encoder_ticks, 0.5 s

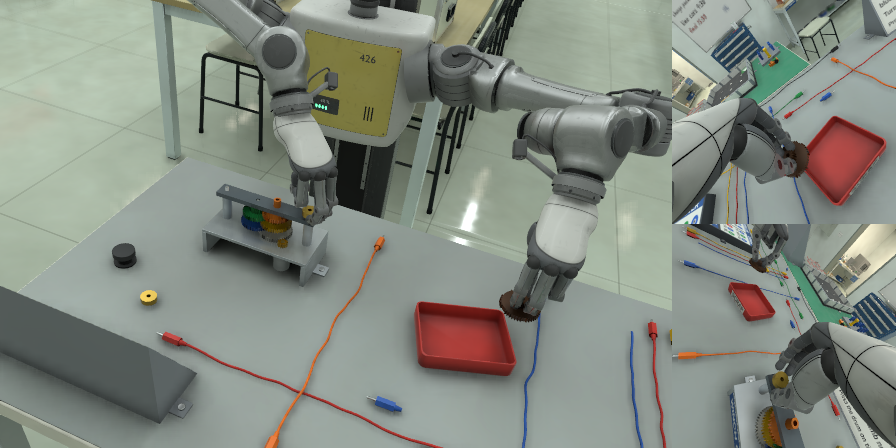R joints 122 45 -104 116 83 -39 61, 593 64 125, 0 -2 -100, 73 68 -1, 28, tips 15 28 135, 26 72 135, 7 73 136, -11 43 71. L joints 67 83 -49 108 78 -70 38, 673 403 128, 0 0 -100, -100 10 0, 9, tips 16 -37 134, 26 -63 136, 6 -61 136, -11 -46 63. Torso joints 493. Camera 1286 244 648, -78 -15 -61, -27 96 11
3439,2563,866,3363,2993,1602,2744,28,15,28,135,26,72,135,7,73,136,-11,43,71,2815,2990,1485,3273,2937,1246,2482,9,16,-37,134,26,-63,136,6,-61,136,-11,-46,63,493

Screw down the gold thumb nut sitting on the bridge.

3194,2525,1217,3130,3430,1371,1755,28,15,28,134,26,72,135,7,73,135,-11,43,71,2812,2991,1485,3274,2937,1249,2483,0,18,-44,132,25,-58,135,6,-58,135,-11,-46,63,495
